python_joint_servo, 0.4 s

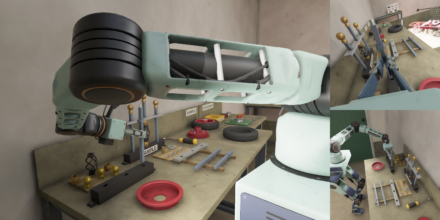R joints -69 81 -67 88 0 59 104, 567 18 167, 20 -92 -34, -98 -21 -1, 11. Torso joints 392. Base. Camera -63 459 369, 73 -67 -15, -68 -74 -3
arm.servo_j([-1.211, 1.417, -1.178, 1.531, 0.009, 1.021, 1.819])
arm.gripper.move(0.011)
torso.move(0.392)
base.move(0.000, 0.000, 0.000)

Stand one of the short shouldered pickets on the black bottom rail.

arm.servo_j([-1.203, 1.449, -1.160, 1.517, 0.020, 1.015, 1.842])
arm.gripper.move(0.000)
